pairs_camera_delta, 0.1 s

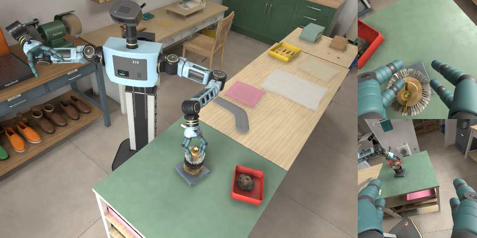R -591 -245 1162, 68 73 -6, -69 62 -37, 112, tips 19 -66 131, 19 66 131, -19 66 131, -19 -66 131. L 78 160 1232, 10 97 20, -96 15 -25, 44, tips 19 30 131, 19 -30 131, -19 -30 131, -19 30 131. Base. Camera 1158, 7 -73 -68

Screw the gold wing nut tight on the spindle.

R: position x=+0 y=+1 z=-1 | L: position x=-32 y=+3 z=-6 rotation rx=-0.1 ry=+0.0 rz=+0.0 grip=-1 thumb thumb_x=+0 thumb_y=+0 thumb_z=+0 index index_x=+0 index_y=-1 index_z=+0 middle middle_x=+0 middle_y=+0 middle_z=+0 ring ring_x=+0 ring_y=+0 ring_z=+0 | base forward=+0 left=+0 turn_left=+0.0
